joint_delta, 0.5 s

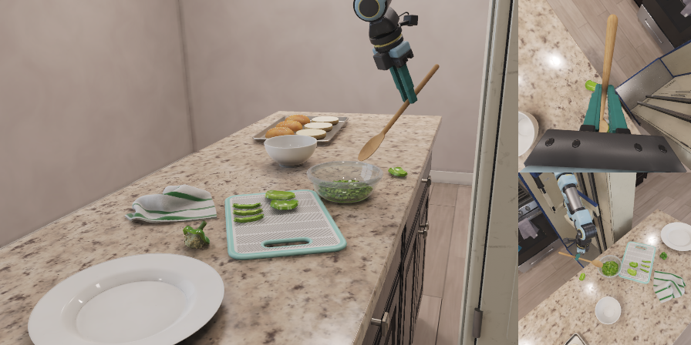R joints 21 17 1 110 -28 66 -55, 527 -373 207, -29 -35 -89, -77 64 0, 10. Torso joints 727. Camera 386 767 393, 41 -86 -31, -91 -41 -5

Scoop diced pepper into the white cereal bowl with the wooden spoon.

R450543503489458532576490
